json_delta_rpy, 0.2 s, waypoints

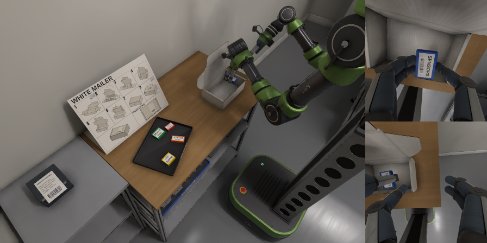R 492 -175 197, 37 2 -93, 3 -100 -1, 75, tips 0 -47 146, 12 46 147, -12 46 147. L 513 -35 110, 9 3 -100, 14 -99 -1, 35, tips 0 25 145, 12 -26 147, -12 -27 146. Base. Camera 93 851 929, 40 -46 -79, -75 -66 1

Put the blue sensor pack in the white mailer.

{"right": {"position": {"x": -0.3, "y": 0.2, "z": 0.0}, "rotation": {"roll": 0.1, "pitch": 0.0, "yaw": 0.0}, "thumb": {"thumb_x": 0.0, "thumb_y": -0.1, "thumb_z": -0.1}, "index": {"index_x": 0.0, "index_y": 0.5, "index_z": -0.2}, "middle": {"middle_x": 0.0, "middle_y": 0.4, "middle_z": 0.0}}, "left": {"position": {"x": -0.1, "y": -4.7, "z": 0.3}, "rotation": {"roll": -0.4, "pitch": -0.2, "yaw": 0.0}, "grip": 0.16, "thumb": {"thumb_x": 0.0, "thumb_y": -12.5, "thumb_z": -3.4}, "index": {"index_x": 0.0, "index_y": 11.3, "index_z": -2.8}, "middle": {"middle_x": 0.0, "middle_y": 9.5, "middle_z": -2.0}}}
